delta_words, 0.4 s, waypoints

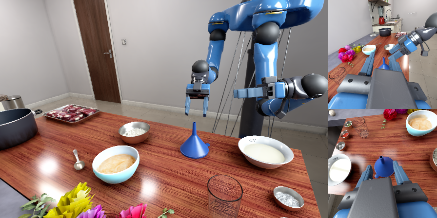R 112 274 630, -22 66 -72, -96 0 29, 60. L 249 185 566, -99 9 14, 16 27 95, 44. Camera 422, -2 37 93, 100 6 0

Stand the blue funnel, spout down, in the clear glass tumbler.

R left 6 down 25 near 27 close 6 L down 1
